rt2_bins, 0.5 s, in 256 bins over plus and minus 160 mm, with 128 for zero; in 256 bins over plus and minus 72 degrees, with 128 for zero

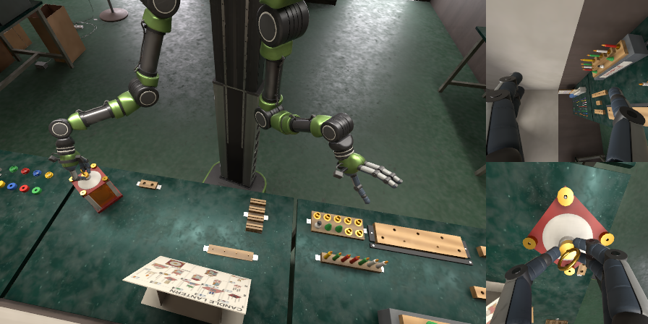R 566 -460 218, 0 0 -100, -89 -46 0, 17, tips 0 -17 144, 12 17 146, -12 17 146. L 341 662 513, 49 86 -14, -8 -12 -99, 126, tips 0 75 145, 12 -74 147, -12 -74 147. Base. Camera 852 406 1176, -54 -21 -81, -39 92 3

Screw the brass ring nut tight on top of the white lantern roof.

0 128 128 131 128 128 128 254 128 128 128 128 128 128 128 128 128 128 128 128 128 128 128 0 128 128 128 128 128 128 128 128 128 128 128 128
